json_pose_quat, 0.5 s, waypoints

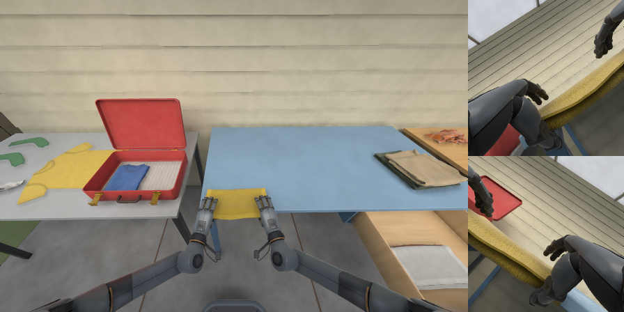R 500 -119 829, 79 15 -60, 59 11 80, 77, tips 17 -1 124, 28 93 125, 6 93 124, -17 94 121. L 498 98 822, 80 -14 -59, -58 9 -81, 77, tips 17 0 124, 28 -93 125, 6 -93 125, -17 -95 121. Base. Head 0 43. Camera 134 0 1507, 73 0 -68, 0 -100 0
{"right": {"position": [0.500, -0.119, 0.829], "rotation": [0.285, 0.571, 0.688, 0.346], "gripper": 0.077, "thumb": [0.017, -0.001, 0.124], "index": [0.028, 0.093, 0.125], "middle": [0.006, 0.093, 0.124], "ring": [-0.017, 0.094, 0.121]}, "left": {"position": [0.498, 0.098, 0.822], "rotation": [0.290, -0.576, 0.680, -0.348], "gripper": 0.077, "thumb": [0.017, 0.000, 0.124], "index": [0.028, -0.093, 0.125], "middle": [0.006, -0.093, 0.125], "ring": [-0.017, -0.095, 0.121]}, "base": [0.000, 0.000, 0.000], "head": [0.000, 0.750]}

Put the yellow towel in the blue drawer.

{"right": {"position": [0.499, -0.119, 0.846], "rotation": [0.276, 0.575, 0.693, 0.336], "gripper": 0.062, "thumb": [0.017, 0.007, 0.124], "index": [0.027, 0.084, 0.125], "middle": [0.006, 0.084, 0.124], "ring": [-0.016, 0.084, 0.121]}, "left": {"position": [0.496, 0.099, 0.841], "rotation": [0.282, -0.580, 0.685, -0.340], "gripper": 0.061, "thumb": [0.017, -0.007, 0.124], "index": [0.027, -0.083, 0.125], "middle": [0.006, -0.084, 0.125], "ring": [-0.017, -0.087, 0.121]}}
